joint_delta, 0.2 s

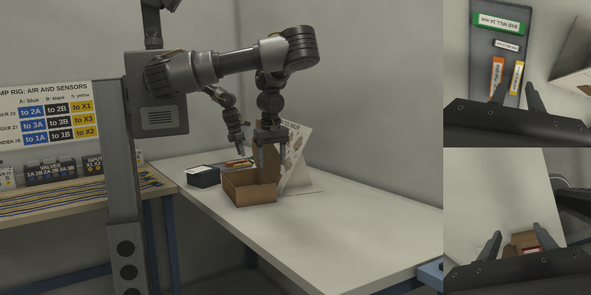R joints 101 23 -112 126 -66 -3 98, 405 -142 197, 0 7 -100, -100 -5 0, 66. L joints 87 73 -121 98 -46 -12 -58, 441 551 78, 21 4 -98, 17 -99 0, 36. Torso joints 885. Base. Camera 46 -1415 540, 14 97 -21, 98 -16 -7

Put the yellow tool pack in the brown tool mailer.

R500500500499500501500500 L477488497485525499497500
